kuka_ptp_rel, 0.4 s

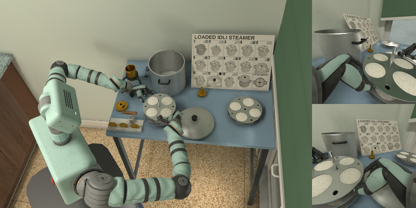R joints 66 36 -69 91 53 -35 95, 536 64 80, -12 70 -71, 98 18 2, 28, tips 12 11 105, 13 67 105, 5 37 62. L joints 36 76 -51 115 41 -27 109, 503 225 80, 16 -69 -71, -98 -21 -2, 28, tips 13 -11 104, 13 -67 105, 5 -36 62. Torso joints 249. Base. Camera 99 -801 1412, 25 57 -78, 85 -52 -12

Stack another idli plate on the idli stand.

R: PTP_REL {A1 -0.32, A2 0.35, A3 -0.31, A4 -0.49, A5 0.18, A6 1.09, A7 -1.01}
R: GRIP(27.8)
L: PTP_REL {A1 -0.59, A2 0.11, A3 -0.06, A4 -0.62, A5 -0.37, A6 1.15, A7 -0.63}
L: GRIP(27.9)
L: SET_thumb({thumb_x -1.1, thumb_y -0.7, thumb_z 0.0})
